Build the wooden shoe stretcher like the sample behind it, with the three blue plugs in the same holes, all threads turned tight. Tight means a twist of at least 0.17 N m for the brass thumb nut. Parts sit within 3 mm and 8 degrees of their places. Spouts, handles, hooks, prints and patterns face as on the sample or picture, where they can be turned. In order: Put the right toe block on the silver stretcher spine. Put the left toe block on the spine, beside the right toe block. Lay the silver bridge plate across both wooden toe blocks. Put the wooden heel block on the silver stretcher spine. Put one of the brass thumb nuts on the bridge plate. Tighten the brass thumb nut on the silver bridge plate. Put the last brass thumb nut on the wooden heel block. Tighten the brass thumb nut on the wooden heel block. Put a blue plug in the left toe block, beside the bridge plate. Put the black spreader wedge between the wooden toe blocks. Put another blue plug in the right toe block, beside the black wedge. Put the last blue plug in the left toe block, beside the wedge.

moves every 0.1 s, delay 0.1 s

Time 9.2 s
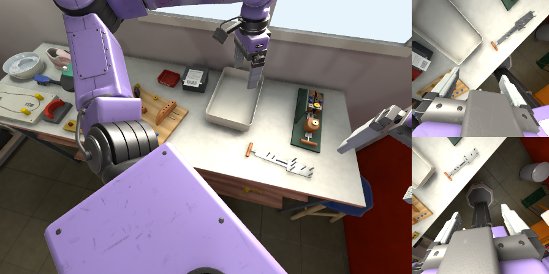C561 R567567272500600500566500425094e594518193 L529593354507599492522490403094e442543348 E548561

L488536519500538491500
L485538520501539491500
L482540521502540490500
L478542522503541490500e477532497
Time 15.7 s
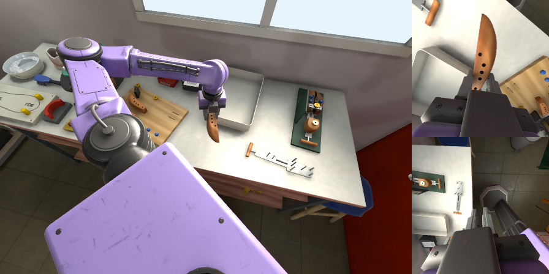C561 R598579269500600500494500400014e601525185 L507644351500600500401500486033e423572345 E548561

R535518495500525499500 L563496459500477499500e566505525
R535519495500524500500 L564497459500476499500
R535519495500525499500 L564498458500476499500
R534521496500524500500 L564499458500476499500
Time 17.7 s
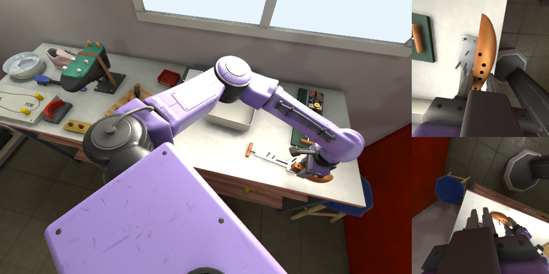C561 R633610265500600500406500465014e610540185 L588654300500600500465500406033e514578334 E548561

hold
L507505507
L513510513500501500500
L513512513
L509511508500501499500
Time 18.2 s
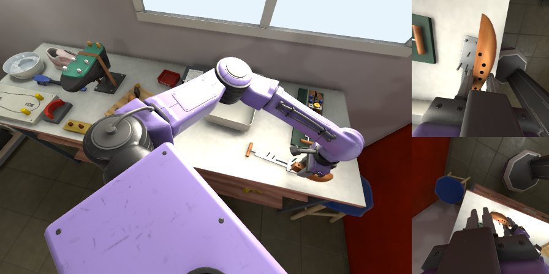C561 R633610265500600500406500465014e610540185 L589655301500600500465500406033e515578333 E548561

L504508504
L501506502
L499505500
L499505500e499505500
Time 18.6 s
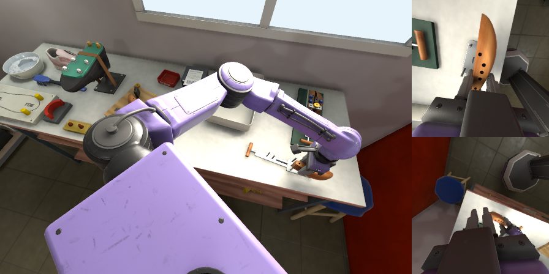C561 R633610265500600500406500465014e610540185 L591658303500600500464500407033e516580332 E548561

Le499506500
hold
hold
hold
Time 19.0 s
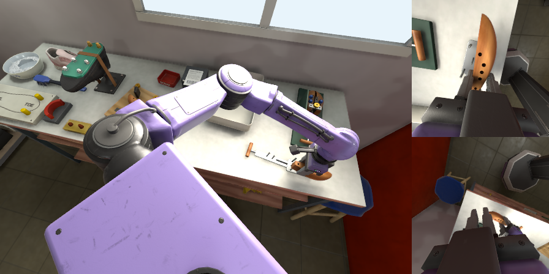C561 R633610265500600500406500465014e610540185 L591660303500600500464500407033e515582332 E548561

L500507500
L500515500
L500522499
L500524499
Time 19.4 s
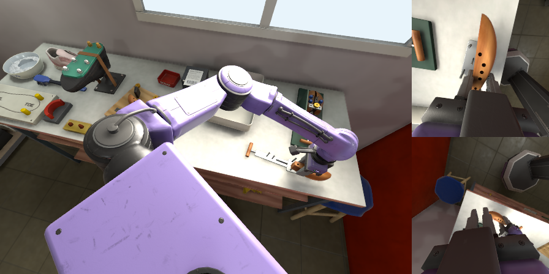C561 R633610265500600500406500465014e610540186 L591662304500600500464500407033e516583332 E548561

L500521499
L499517500
L499510500
hold
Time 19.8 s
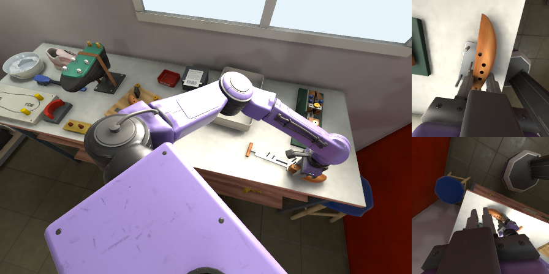C561 R633610265500600500406500465014e610540185 L591669303500600500464500407033e516586330 E548561

hold
hold
R501502501498504501500 L500502500500500500510
R501504502496509502500 L500500500500500500506
R501506503493515503500 L500493500e498501502
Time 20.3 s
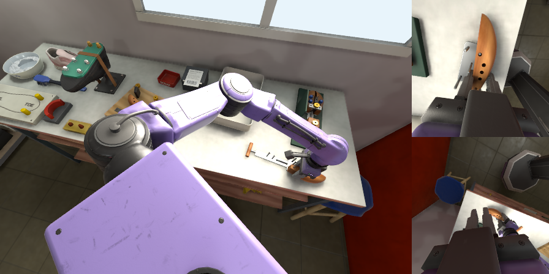C561 R633610265500600499406499466014e610540186 L591669303500600500464500407033e517586330 E548561

R501508503491519504500 L500482500e499495504
R500509504490521505500 L500472500
R500510505490522506500 L498465501500499500500
R500512506491522506500 L489464505500495500500
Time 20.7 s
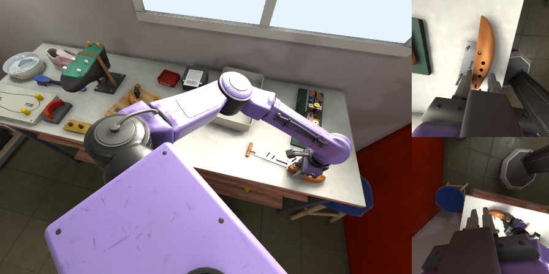C561 R634612266495599491402493484014e610540192 L591666303500600500464500407039e516585331 E548561

R501513507491523507500 L477466510500490501500
R501514508492523507500 L463472517500484501500e469478532
R500515509492523508500 L453477522500479501500
R500516509493522509500 L446483525499476500500
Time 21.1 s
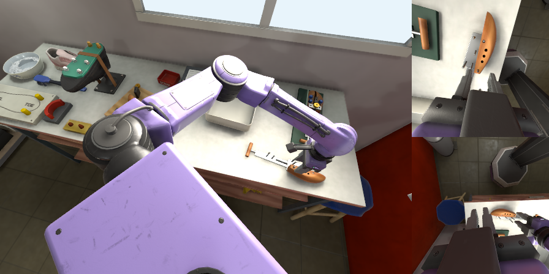C561 R634616268484597484402485510014e611543201 L586655306500600501472501404039e511577337 E548561

R499517509493522509500 L443486526499474500500e450480534
R500517509494523510500 L441490526499473501500e446484530
R500517509494523510500 L441491526500473501500e445486526
R500517510495523510500 L441493526500474501500e443487522
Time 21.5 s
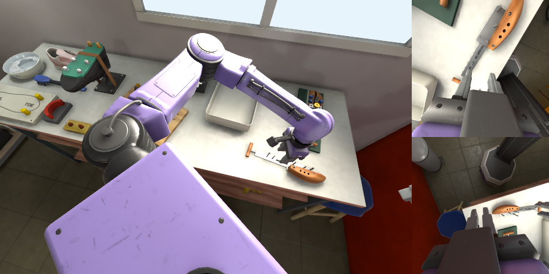C561 R634621270470594482409478535014e611549209 L569650314501600500499500400039e496571348 E548561

R500517510496522510500 L441494526500474501507e442489518
R500518510497522510500 L441495526500474501500e437492515
R500517510497523511500 L441495526499473501500
R500518509498523511500 L441496526499473501500
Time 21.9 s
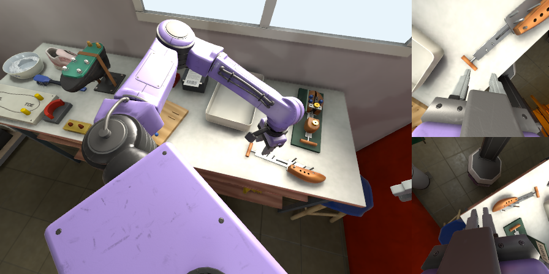C561 R634626274456589486424471557014e612556214 L551647322501600500527500404046e477567355 E548561

R500517509499523511500 L441497526500473501500
R500518509500523511500 L441497527500474501500
R500518509500523512500 L441498526500474501500
R500517508501523512500 L441498526500474501500
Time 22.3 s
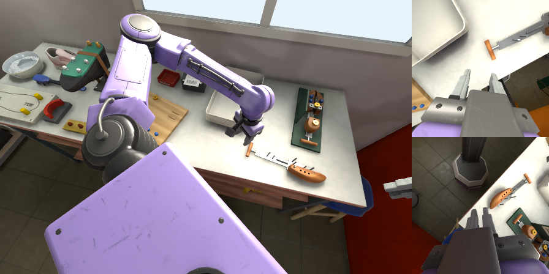C561 R634631277443582498444464575014e612564217 L532645330501600500553500415046e456565356 E548561

R500516508501523512500 L440499526500473501500
R500514507502523511500 L440499527500473501500
R500513507503523511500 L441499526500473501500
R500511506504523511500 L441500526500474501500e435518461
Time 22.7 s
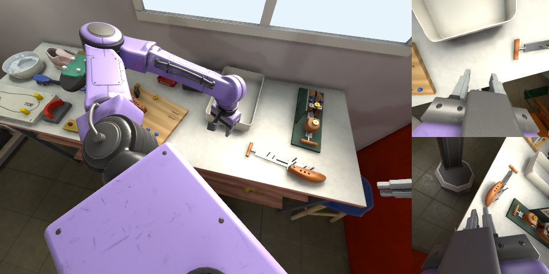C561 R634637279434574514470457585014e613572215 L514645339501600500575500434046e433568350 E548561

R501510506505523511500 L441500526500474501500e440517458
R501508505505523510500 L441501526500474501500e444516453
R502507505506522510500 L440501527500473501500e450513451
R501505504505520508500 L439501527500473501500
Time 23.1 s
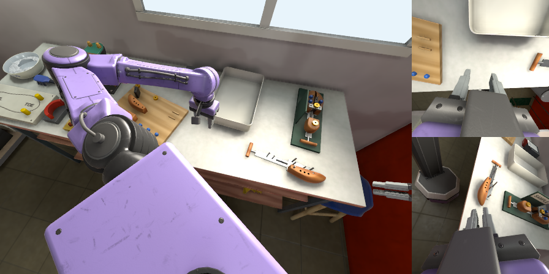C561 R634641281432565534497451587014e615576208 L496645347501600500591499458046e414574338 E548561

R501503504505517507500 L439501527500473501500
L439502527500474501500
R501500501502506502500 L440502528500474501500
L440503527500474501500
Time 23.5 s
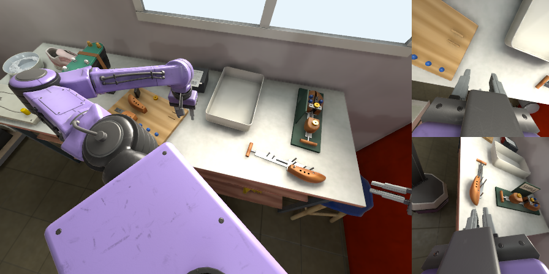C561 R634642283435557550518448583014e616578200 L477645356501600500599499485046e401578322 E548561

L441503527500474501500
L441504526500474501500
L442504526500474500500e491505474
L442505526500474500500e493507477
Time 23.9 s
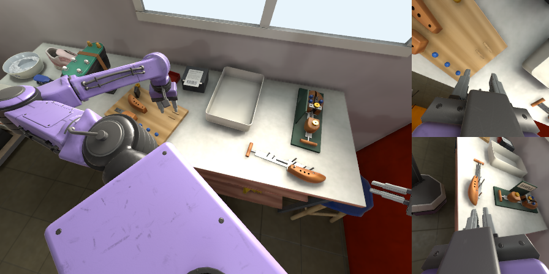C561 R634642283436556552520447582014e616578198 L459646364500600500599500514046e395579311 E548561

L442505527500474500500
L441506527501474501500
L442508526501474501500
L445510525501474501500
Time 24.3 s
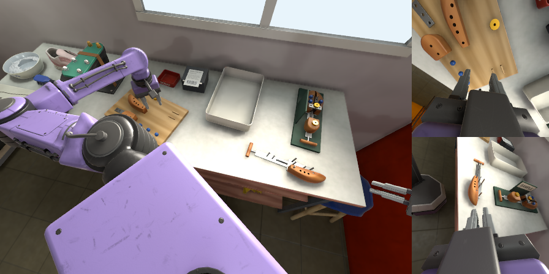C561 R634642283436556552520447582014e616579198 L440648373501600499591499541046e393581304 E548561

L449511523500474501500e500504498
L459513518500477501500
L471513513500481500500
L484510507500488500500
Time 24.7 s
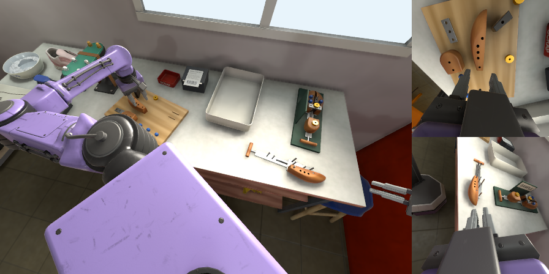C561 R634642283436556552520447582014e616579198 L424651380500600500576500565046e393581304 E548561

hold
L498502501
hold
hold
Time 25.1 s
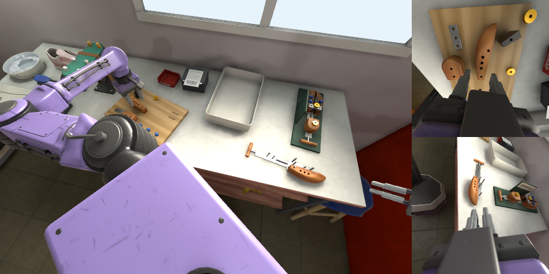C561 R634642283436557552520447582014e616579198 L420654382500600500569500573046e394582304 E548561

L500512500
L500523500
L500530499
L500529500
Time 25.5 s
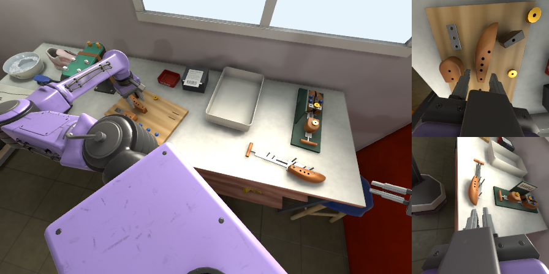C561 R634642283436557552520447582014e616579198 L420658382500600499569500573046e394582305 E548561

L501523500501500500500e502507502
R500500500 L500516500e502507502
L500510500
L500505499
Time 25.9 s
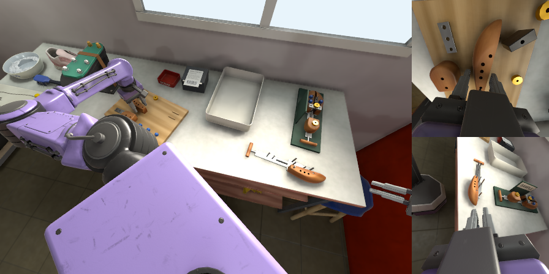C561 R634642283436557552520447583014e616579198 L420665382500600500569500573046e395584306 E548561

hold
hold
hold
L500500500500500500460
L500500500500500500460
